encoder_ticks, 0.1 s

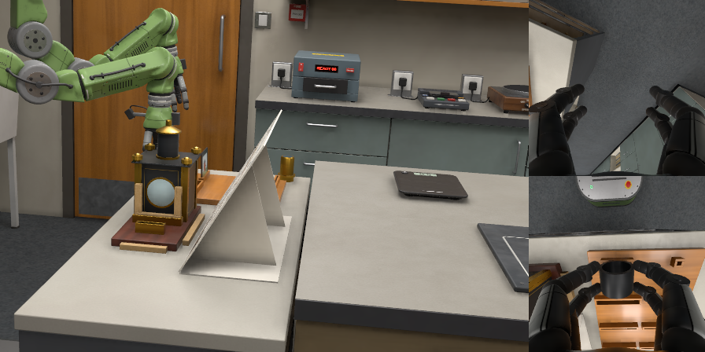R joints -30 1 52 51 132 132 73, 483 35 85, 0 0 -100, 2 100 0, 45, tips 19 -30 146, 18 30 146, -18 30 146, -18 -30 146. L joints 39 -2 43 86 70 -155 -38, 440 467 172, 18 8 -98, -38 92 0, 93, tips 18 54 147, 18 -54 146, -18 -54 147, -18 54 147. Torso joints 771. Base. Camera 905 -1797 543, -8 97 -25, 99 9 6
1707,2060,2639,2633,3547,3546,2880,45,19,-30,146,18,30,146,-18,30,146,-18,-30,146,2488,2027,2539,3021,2843,280,1615,93,18,54,147,18,-54,146,-18,-54,147,-18,54,147,771,0,0,2048

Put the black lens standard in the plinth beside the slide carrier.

1707,2059,2644,2632,3543,3552,2876,30,19,-19,143,18,11,141,-18,11,141,-18,-12,141,2488,2026,2539,3021,2843,280,1615,93,18,54,147,18,-55,146,-18,-55,147,-18,55,147,771,0,0,2048
